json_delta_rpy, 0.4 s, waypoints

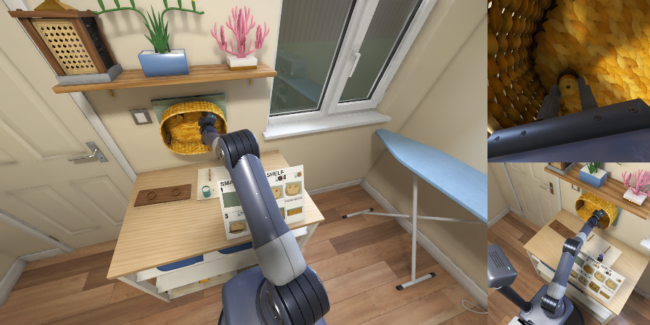R 875 128 392, 100 1 0, 0 50 -86, 31. Base. Head -14 43. Camera 23 133 810, 71 -18 -68, -25 -97 0

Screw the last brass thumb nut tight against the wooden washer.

{"arm": {"position": {"x": 0.0, "y": 0.2, "z": -0.4}, "rotation": {"roll": 6.5, "pitch": 0.2, "yaw": 0.0}, "grip": 0.01}, "base": {"forward": 0.0, "left": -0.1, "turn_left": 0.0}, "head": {"pan": -0.1, "tilt": 0.0}}
